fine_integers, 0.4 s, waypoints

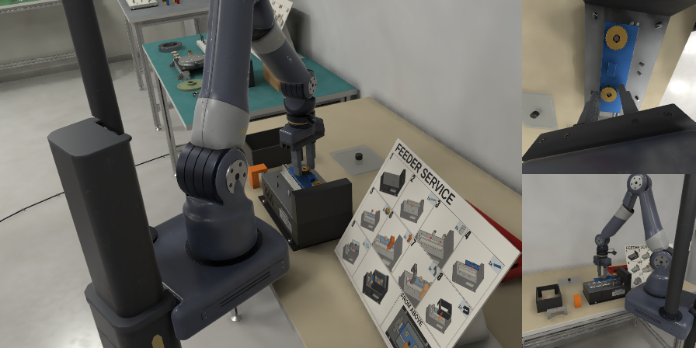R 392 91 972, 0 0 -100, -100 -1 0, 35. Base. Camera -449 -792 1629, 54 69 -48, 75 -66 -10
39215,9064,97206,-22294,22116,-76,3546,0,0,0

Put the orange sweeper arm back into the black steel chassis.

39078,9944,99424,-22870,21518,-84,4846,6,9,2
